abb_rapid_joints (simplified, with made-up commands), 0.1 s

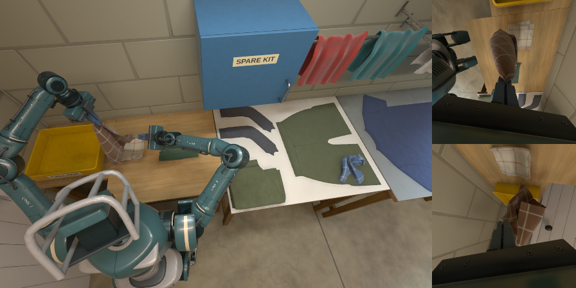R joints 133 38 -129 116 -12 6 -84, 470 7 261, 36 84 -41, -87 15 -47, 2. L joints 143 22 -116 63 145 -105 116, 453 130 420, -4 -20 -98, 97 -25 1, 2. Torso joints 322. Base. Camera -53 -295 1080, 48 -6 -87, -9 -100 2
T_ROB_R: MoveAbsJ [133.4,38.1,-128.7,116.2,-12.3,6.0,-83.6], v10, fine, tool0;
T_ROB_R: g_MoveTo 1.9;
T_ROB_L: MoveAbsJ [143.2,21.9,-116.2,62.8,145.4,-104.8,115.8], v10, fine, tool0;
T_ROB_L: g_MoveTo 2.3;
Set_torso [322.2];
Set_base [0.0,0.0,0.0];

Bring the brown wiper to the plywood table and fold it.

T_ROB_R: MoveAbsJ [144.4,35.5,-136.0,114.2,-10.6,15.1,-78.5], v500, fine, tool0;
T_ROB_R: g_MoveTo 0.0;
T_ROB_L: MoveAbsJ [142.5,23.6,-115.3,64.6,147.2,-101.7,118.3], v80, fine, tool0;
T_ROB_L: g_MoveTo 0.0;
